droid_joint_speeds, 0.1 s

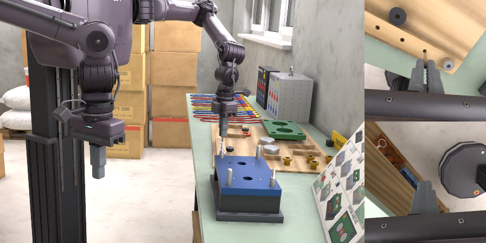R joints 104 71 -121 122 -72 -6 49, 370 -300 167, 0 0 -100, -100 0 0, 0. L joints 92 75 -121 114 -63 -11 -2, 362 343 102, 0 0 -100, 78 -63 0, 4. Torso joints 842. Base. Camera 919 -878 491, -50 83 -26, 85 52 3

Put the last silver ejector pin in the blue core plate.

[-0.01, -0.02, 0.00, -0.03, 0.01, 0.01, -0.01, 1.00, 0.32, -0.18, 0.37, 0.21, -0.60, 0.31, 0.47, 1.00, 0.001, 0.000, 0.000, 0.00]
